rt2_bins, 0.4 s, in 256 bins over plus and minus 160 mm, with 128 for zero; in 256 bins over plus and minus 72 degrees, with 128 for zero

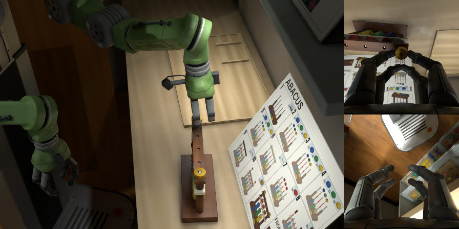R 168 -186 42, 0 0 -100, 46 89 0, 30, tips 18 -23 146, 18 23 147, -18 23 147, -18 -23 147. L 516 13 187, 9 3 -100, -34 94 0, 21, tips 18 18 146, 18 -20 147, -18 -6 146, -18 5 146. Base. Camera 721 -854 982, -24 71 -66, 96 29 -4

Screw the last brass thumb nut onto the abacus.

0 128 128 128 128 128 128 194 128 128 128 128 128 128 128 128 128 128 128 128 128 129 122 128 128 128 242 128 128 128 128 128 128 128 128 128 128 128 128 128 128 128
